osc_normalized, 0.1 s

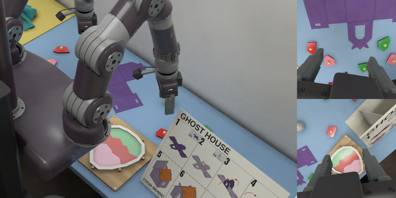R 374 -216 264, 9 -9 -99, -57 -82 3, 66. L 435 251 175, 0 0 -100, -59 -81 0, 94. Base. Camera -506 -816 1419, 54 41 -74, 69 -72 10

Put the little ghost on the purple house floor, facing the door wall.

[0.057, 0.088, -0.063, -0.003, -0.022, -0.122, -0.40, -0.022, -0.022, -0.026, 0.001, 0.002, -0.101, -1.00, 0.000, 0.000, 0.000]
